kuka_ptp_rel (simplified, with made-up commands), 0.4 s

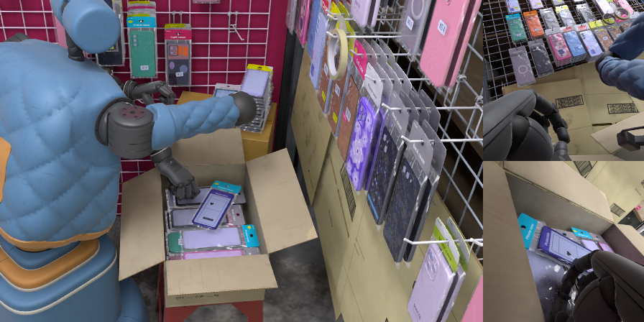R joints 106 12 -126 127 -101 101 26, 382 -173 554, 1 -5 -100, 8 -100 5, 11, tips 17 26 106, 25 63 109, 6 44 75, -13 40 67. L joints 36 40 -41 130 60 -18 -2, 498 7 729, 23 -79 -57, -46 43 -78, 0, tips 17 -39 107, 24 -50 109, 6 -44 71, -13 -40 63. Torso joints 93. Camera -500 -1155 1684, 61 52 -60, 68 -73 6

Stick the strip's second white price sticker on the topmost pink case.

R: PTP_REL {A1 1.46, A2 5.61, A3 0.61, A4 4.19, A5 -3.98, A6 -4.51, A7 -2.11}
R: GRIP(7.0)
R: SET_thumb({thumb_x 0.0, thumb_y 5.9, thumb_z -0.7})
L: PTP_REL {A1 -0.05, A2 -0.02, A3 0.02, A4 0.03, A5 -0.05, A6 -0.02, A7 0.01}
